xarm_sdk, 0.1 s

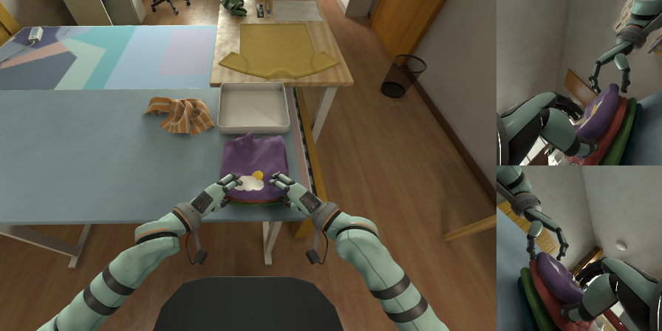R 375 -73 874, 52 47 -71, 52 48 71, 45, tips 13 11 104, 18 68 105, 4 68 105. L 375 40 872, 52 -47 -71, -53 47 -70, 45, tips 13 -10 104, 18 -68 105, 3 -68 105. Base. Head 0 50. Camera 123 0 1372, 55 0 -83, 0 -100 0
right.set_servo_cartesian([375.1, -72.8, 874.3, 135.1, 0.1, 132.2])
right.set_gripper_position(475)
right.move_thumb(12.7, 10.6, 104.4)
right.move_index(17.8, 68.4, 105.3)
right.move_middle(3.6, 68.1, 105.1)
left.set_servo_cartesian([375.1, 39.7, 872.0, -135.3, 0.0, -131.8])
left.set_gripper_position(479)
left.move_thumb(12.6, -10.4, 104.2)
left.move_index(17.9, -68.5, 105.0)
left.move_middle(3.4, -68.4, 104.9)
base.move(0.0, 0.0, 0.0)
head.move(0.1, 50.1)

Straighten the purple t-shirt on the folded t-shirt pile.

right.set_servo_cartesian([374.0, -74.3, 875.6, 135.1, 0.1, 132.4])
right.set_gripper_position(473)
right.move_thumb(12.6, 10.7, 104.4)
right.move_index(17.8, 68.3, 105.3)
right.move_middle(3.7, 68.9, 104.7)
left.set_servo_cartesian([373.9, 41.6, 872.7, -135.3, 0.0, -132.3])
left.move_thumb(12.4, -10.1, 104.0)
left.move_index(17.8, -69.4, 104.8)
left.move_middle(3.7, -69.1, 105.5)
head.move(0.2, 49.9)
